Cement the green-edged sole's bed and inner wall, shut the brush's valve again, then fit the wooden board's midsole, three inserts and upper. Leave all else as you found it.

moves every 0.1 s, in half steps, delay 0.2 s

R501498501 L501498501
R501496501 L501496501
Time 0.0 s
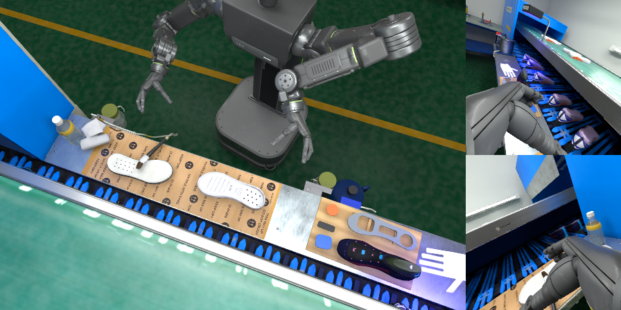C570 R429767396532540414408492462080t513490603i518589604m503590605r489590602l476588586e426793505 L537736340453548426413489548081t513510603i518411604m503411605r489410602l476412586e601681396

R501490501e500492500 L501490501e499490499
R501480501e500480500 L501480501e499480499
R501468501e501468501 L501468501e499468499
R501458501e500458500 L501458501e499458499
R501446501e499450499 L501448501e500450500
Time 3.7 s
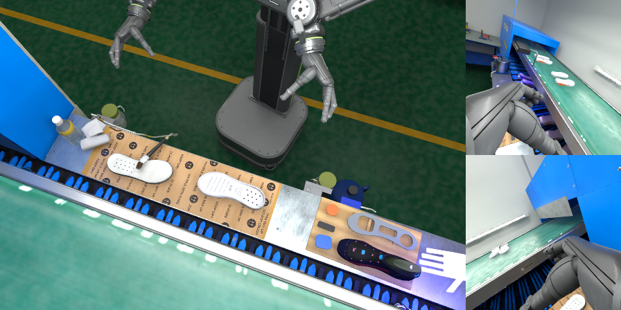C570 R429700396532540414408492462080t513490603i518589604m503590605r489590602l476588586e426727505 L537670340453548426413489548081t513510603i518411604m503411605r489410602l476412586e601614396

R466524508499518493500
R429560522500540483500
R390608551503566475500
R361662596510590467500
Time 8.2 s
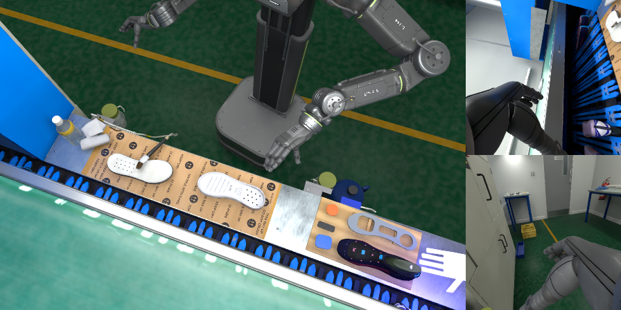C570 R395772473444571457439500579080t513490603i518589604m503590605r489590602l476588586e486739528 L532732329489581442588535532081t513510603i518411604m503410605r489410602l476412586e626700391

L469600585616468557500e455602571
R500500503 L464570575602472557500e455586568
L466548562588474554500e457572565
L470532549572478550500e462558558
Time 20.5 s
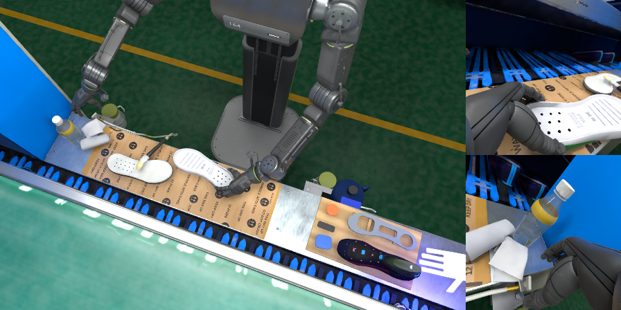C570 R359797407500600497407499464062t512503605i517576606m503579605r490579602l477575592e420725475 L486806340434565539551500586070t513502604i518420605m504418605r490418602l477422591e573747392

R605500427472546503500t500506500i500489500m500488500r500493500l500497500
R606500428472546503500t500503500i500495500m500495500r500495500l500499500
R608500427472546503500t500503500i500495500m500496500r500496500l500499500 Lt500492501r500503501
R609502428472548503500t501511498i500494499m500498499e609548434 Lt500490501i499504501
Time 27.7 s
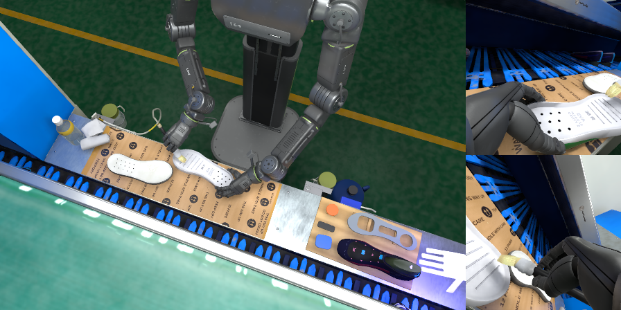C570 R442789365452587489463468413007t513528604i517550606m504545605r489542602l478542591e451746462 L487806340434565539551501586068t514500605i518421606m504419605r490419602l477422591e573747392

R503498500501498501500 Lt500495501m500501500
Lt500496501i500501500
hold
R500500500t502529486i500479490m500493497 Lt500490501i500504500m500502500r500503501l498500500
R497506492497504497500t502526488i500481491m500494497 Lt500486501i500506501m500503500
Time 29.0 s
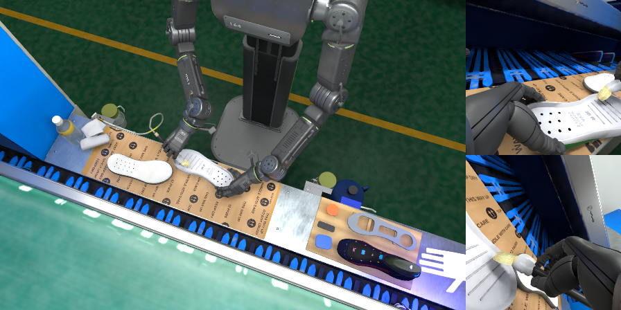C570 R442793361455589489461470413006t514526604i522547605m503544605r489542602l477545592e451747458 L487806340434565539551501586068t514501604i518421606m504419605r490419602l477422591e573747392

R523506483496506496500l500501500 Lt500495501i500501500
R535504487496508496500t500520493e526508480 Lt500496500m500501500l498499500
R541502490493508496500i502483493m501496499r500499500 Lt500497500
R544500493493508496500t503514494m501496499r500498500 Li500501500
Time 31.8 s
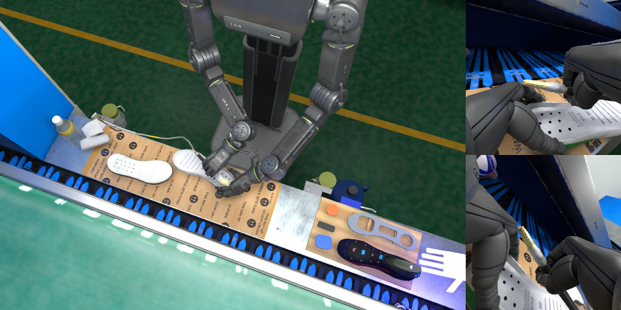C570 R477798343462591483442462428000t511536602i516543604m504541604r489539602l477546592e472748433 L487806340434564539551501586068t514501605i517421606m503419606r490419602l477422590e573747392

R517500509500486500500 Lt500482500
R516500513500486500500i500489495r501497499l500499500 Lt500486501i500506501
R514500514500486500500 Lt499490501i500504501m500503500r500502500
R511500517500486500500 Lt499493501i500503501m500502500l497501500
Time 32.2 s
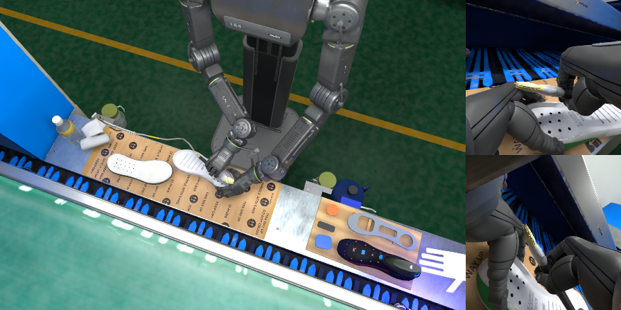C570 R480798343464591479449462423000t512536602i518543605m504541604r489540602l477546592e471749435 L487806340434564539551501586067t514500605i518421605m503419606r490419602l477422590e573747393

R510500518500488500500 Lr500503500
R507500521500488500500l500499500 Lt500488500i500506500m500504500
R504498521500488500500 Lt500480500i500509500m500505500r501504501
R499500524500488500500 Lt500477500i500511501m500506500r501505501l497501501
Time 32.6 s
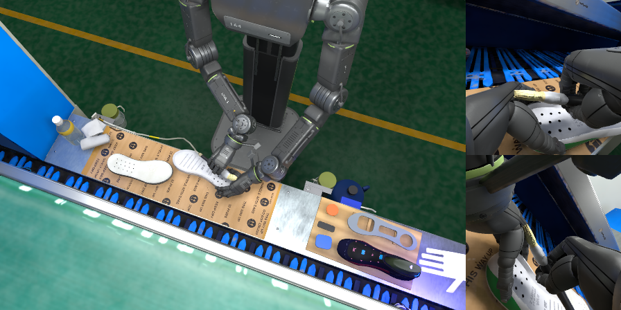C570 R482798346466591477455463419000t512536602i516543604m504541604r489538602l477545592e469749438 L487806340434564539551501586068t514501605i518421606m503419606r490419602l477422590e573747393

R496500524500488500500i501488495 Lt500481500i500509501m500505500r500504501
R491500525500488500500l501499500 Lt500487501i500506501m500504500r500502500
R491500523500488500500 Lt499489500i500505500
R487500521500490500500 Lt499491500i500504500m501503500
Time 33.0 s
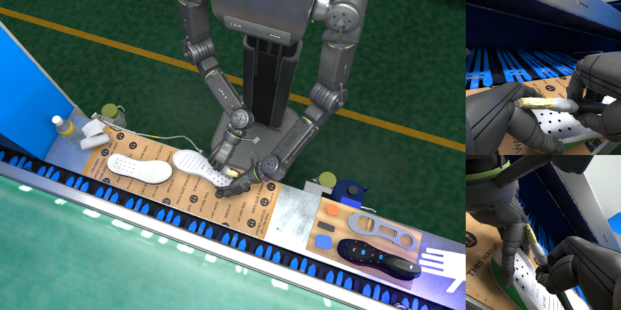C570 R483798349468591475460463416000t512537602i516544604m504541604r490537602l477544592e466749443 L487806340434564539551501586066t514500605i518422606m503420606r490419602l477421590e573747393

R484500521501492501500 Lr500503500
R482498521501494501500 Lt500493501i500503501m500502500r500502500
R480498520 Lt500495501i500502501m500501500
R477498520500498503500 Lt500496501i500501500l498501500
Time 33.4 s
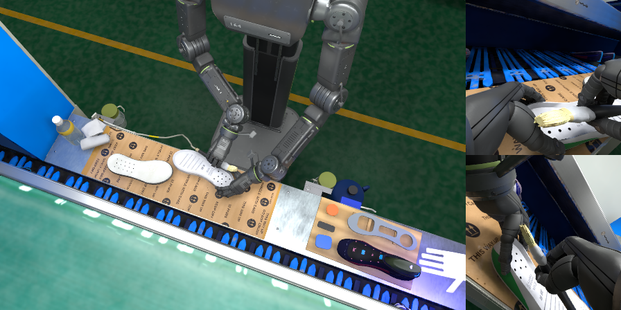C570 R481798353469591473465463414000t512536602i517543604m504541604r490538602l477544592e461749447 L487806340434564539551501586067t513500605i518421605m504420605r490419602l477422591e573747393

R474498523i500489495l500498499 Lt500494501i500502500
R472498523501500501500 Lt500488501i500505500m500503500r500503501l498500500
R467498524501500501500t501515493 Lt500482501i500508501m500504500
R465498524503500503500i496491496 Lt500482500
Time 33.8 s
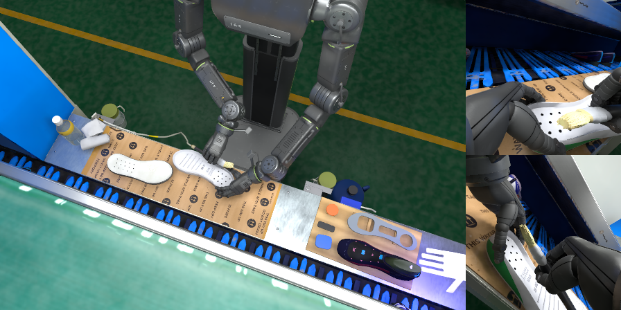C570 R477798356469591473467463413000t512536602i518543604m504541604r490538602l477544592e458749450 L487806340434565539551501586069t514502605i518421606m504419605r490419602l477422590e573747392

R466500523 Lt500483500
R477500517i497491496l501499500 Lt500485500l497501501
Ri500489495 Lt500487500i499507500r501503500
R496498504 Lt500490500i499505500r501502500
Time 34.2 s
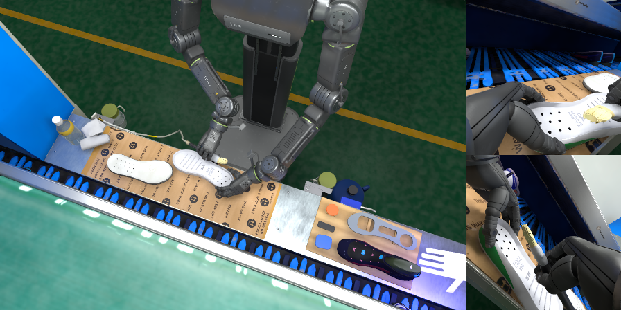C570 R472798360468591474468464413000t512537602i517543604m504540604r490537601l476543591e453748454 L487806340434565539551501586067t514500605i518421606m504419605r490419602l477422590e573747392

Lt500492501i500503500m500502500r500501500
Ri498491496r500499499 Lt500494501i500502500m500501500
Lt500496501i500501500
R494498506501500501500 Lt500497500m500501500l498500500
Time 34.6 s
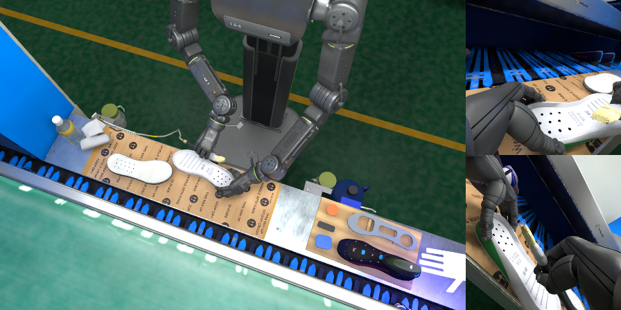C570 R470798361468591474468464413000t512537601i519542604m504541604r490537601l477544592e452747455 L487806340434565539551501586068t514501604i517421605m504419605r490419602l477422591e573747392

R483498511503500503500e482496504 Lt500497500i500501500
R473496518504500504500t502515494 Lt500495500
R469496523504500507500 Lt500496500m500501500
R467496524504500507500i498490496 Lt500497501r500501500l498500500
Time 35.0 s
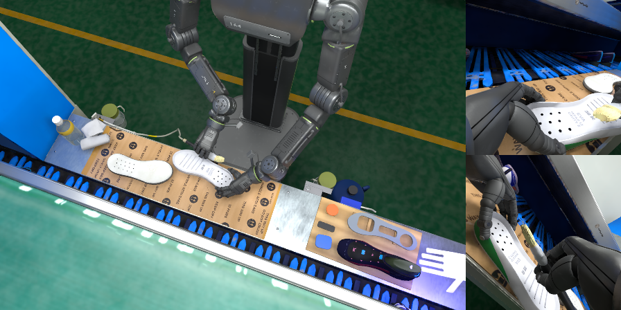C570 R469798361467591475468464412000t512537601i518543604m504541604r490537601l477543592e451747456 L487806340434565539551501586070t514502604i518420605m504419605r490419602l477422591e573747392

R467496527504500507500 Li500500501l499500500
R467496527506500506500t502515493i499489495m500496498 Lt500497501
R467496527506500506500i500487495 Lt500495500i500502500l498499500
R467496527506500506500 Lt500490501i500504500m500502500r500502500
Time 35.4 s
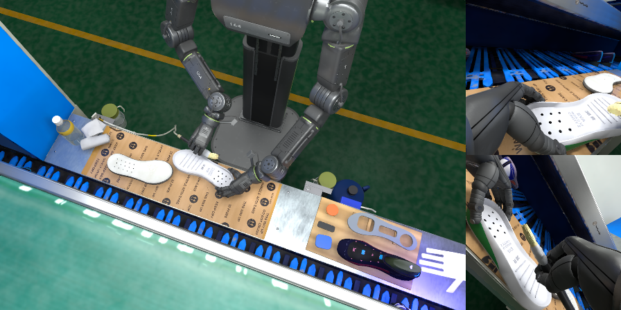C570 R463798365464590477469465411000t512537602i517544605m504541604r490537601l477543592e447746458 L487806340434565539551501586071t513503604i518420605m504419605r490419602l477422591e573747392

R469496528506500506500i498489495l500499499 Lt500482501i500507500m500504500r500503500
R469496528506500506500i496489495l500498499 Lt500480501i500508501m500505500
R469496528506500506500 Lt500486501i500506501m500504500l498500500
R467496524504500507500 Lt500490501i500505501m499503500
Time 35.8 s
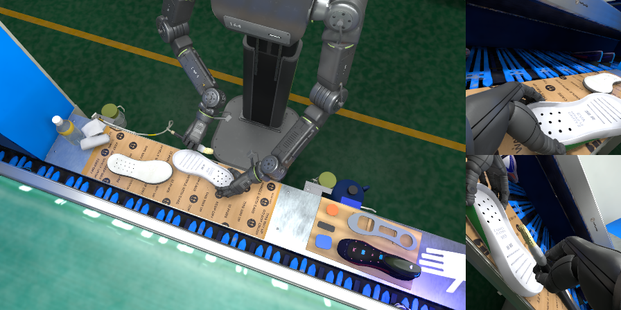C570 R458797370461590480470467410000t513537602i520542605m503540603r489537601l477544592e443744462 L487806340434565539551500586069t514502605i518421605m504419605r490419602l477422591e573747392

R466496523504500507500e472484511 Lt500492500i500504500
R466496520506500506500 Lt500493500i500503500
R466496517506500506500 Lm500502500
R465496513506500506500 Lt500494501i500502501
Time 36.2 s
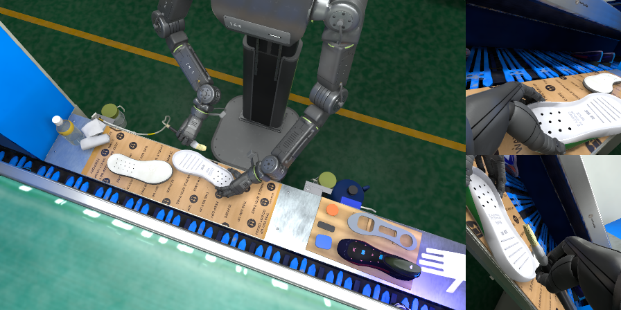C570 R452796374458589482471469409000t512537602i515544605m503540603r490537601l477542591e439742465 L487806340434565539551501586068t514501605i518421606m503419605r490419602l477422590e573747392

R467496510504500504500 Lt500496501i500501500m500501500r500502500
R467496507504500504500l499500500 Lt500497501
R469496503503502506500
R469496500503502506500 Lt500495500
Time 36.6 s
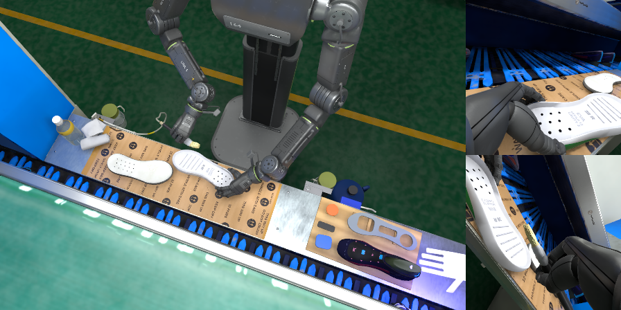C570 R446796376456588485472471409000t512537602i515544605m503540603r490537601l477542591e435739466 L487806340434565539551501586070t514502604i518421606m503419605r490419602l477422590e573747392

R470496499504504504500 Lt500493501i500502501r500502501
R472496497 Lt500492501
R472496494503504503500 Lt500494501
R473498490 Lt500493501r500502500
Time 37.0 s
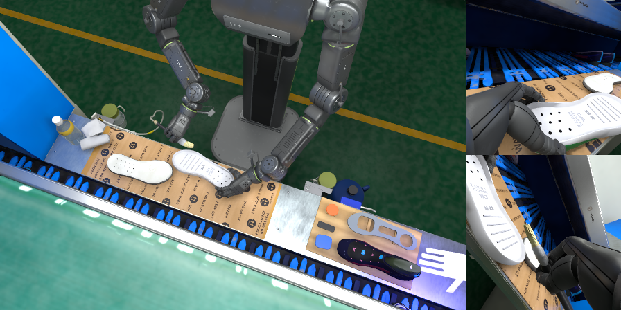C570 R441796376453587487472472408000t512537602i515544605m503540603r490537601l476542591e433738466 L487806340434565539551501586070t514502604i518420605m503419605r490419602l477422590e573747392

R473498487500504503500 Lt500488501i500505500m500503500
R475498483 Lt500484501i500507501m500504501
R476498482500504500500 Lt500483501r500503500l497500500
R479498479 Lt500486501m500504500
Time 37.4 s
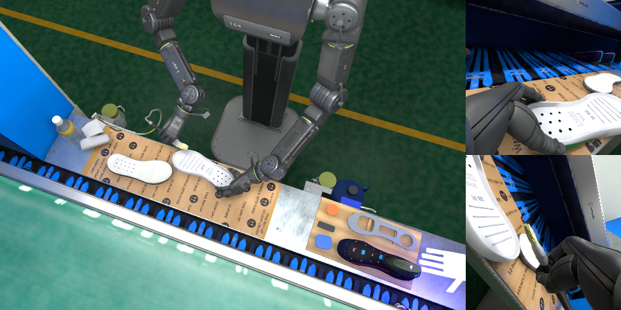C570 R436795375452587489470473409000t512537602i515544605m503540603r490537601l476542591e432738465 L487806340434565539551501586070t514502605i518421606m503419605r490419602l477422590e573747392

R483498474500504500500 Lt500485501i500508501m500505500r500504501
R487498473t501515493l501500500 Lt500481500i500510501m500506500r500505501
R493498473
R497496472500502500500 Lt500482500i500509500m500505500r501503500
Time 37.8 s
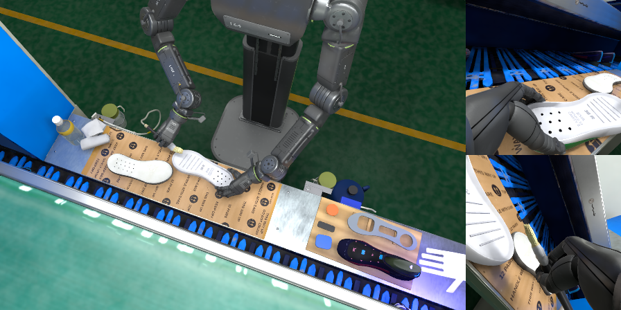C570 R432795371452587490468473409000t512537602i515544605m503540603r490537601l476542591e431738462 L487806340434565539551501586068t514501605i518421606m504419606r490419602l477422590e573747392

R501498470 Lt500483500i500508500l497501501
R507498470499504499500e509510472 Lt500485500i500507500m500504500
R511500472497504497500e510510473 Lt500488501i500506501
R517500475e513510476 Lt500492501i500504501m500502500r500502500
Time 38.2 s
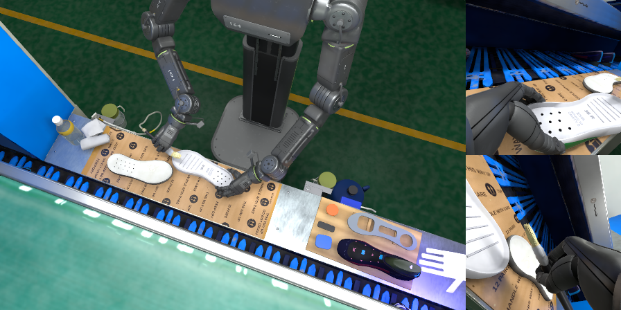C570 R431795366452587491467473410000t511537602i515544605m503540604r490537601l477542591e432739458 L487806340434565538551501586066t514500605i518422606m504420606r490419602l477422590e573747392

R521498479494502497500e517510480 Lt500494501i500503501m500501500r500501500
R526500483494502497500e518510484 Lt500493500i500503500m500502500r500502500l497500500
R528500486496504496500 Lt500488500i500506500m500503500r500503500
R533500487496504496500 Lt500480500i500510501m500505500r500504501
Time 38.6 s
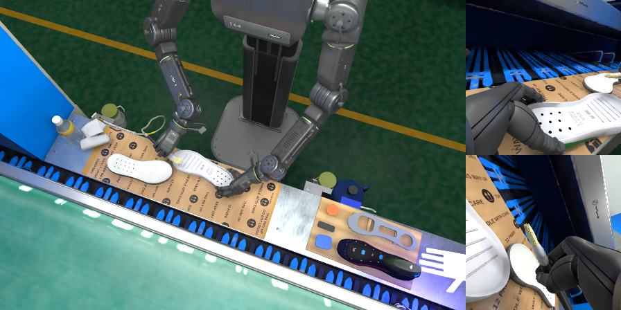C570 R433795362453588491465472411000t511537602i515544605m503540604r490537601l477542591e434741454 L487806340434565539551501586068t514501605i518421606m504419606r490419602l477422591e573747393

R535500487496506496500 Lt500483501i500508501
R538500490493506496500 Lt500488501i500505501m500503500r500502500
R541500493493508496500 Lt500492501i500504500m500502500r500501500
R537498500 Lr500502500
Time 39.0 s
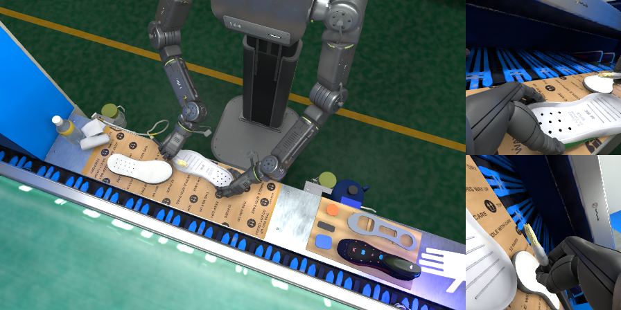C570 R438796359455589490462470412000t511537602i515544605m503540604r490537601l477542591e438743452 L487806340434565539551501586067t514500605i518421606m504420605r490419602l477422591e573747392

R528494509497504497500 Lt500491500r500503500
R514484517500500500500
R504470524501496501500e500498531
R496462530503488503500t501515493r500500501e491492542 Lt500493501i500503501r500502500
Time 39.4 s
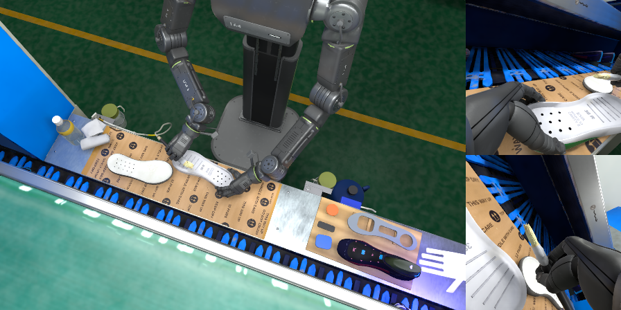C570 R444796359456589489458468415000t511537602i515544605m503540604r490537601l477542591e443745451 L487806340434565539551501586068t514501605i518421606m504419605r490419602l477422591e573747392

R491462534503482503500e476484547 Lt500495501i500502501m500501500
R490470530503482503500 Lt500496501i500501500l498500500
R493482521r501498499 Lt500495501i500502500
Lt500490501i500504500m500502500r500503501l498499500
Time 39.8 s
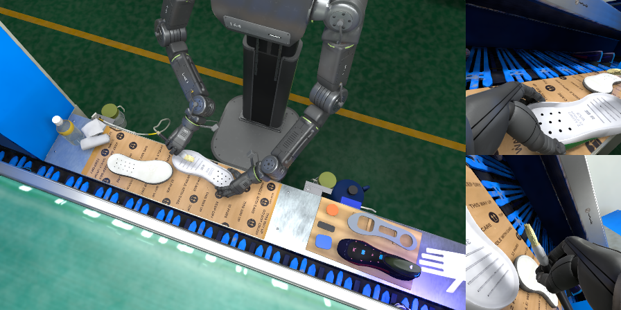C570 R444790363456589487463469412000t511537602i515544605m503540604r489537602l477542591e442744457 L487806340434565539551501586069t514502605i518421606m504419605r490420602l477422591e573747392

Lt500485501i500506501m500503500
Lt500484501
Lt500486501
R500500500500502500500 Lr500503500l497500500
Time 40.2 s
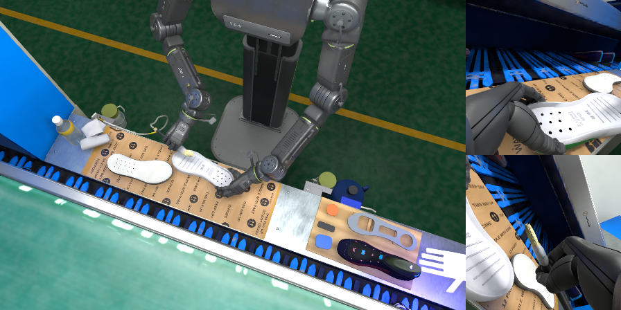C570 R443788365456589486467470410000t511537602i515544605m503540604r490536601l477542591e439742460 L487806340434565539551501586068t514501605i518421606m504419605r490419602l477422591e573747392

R492502500499514496500 Lt500485500i500507500m500504500
R479506499497528492500 Lt500484500i500508500
R466510497496544487500t500515493r499500500e559524489 Ll498501500
R458512497494558483500e596534486 Lt500488501i500506501m500503500
R452514500494566480500e619536478 Lt500492501i500504501m500502500r500502500
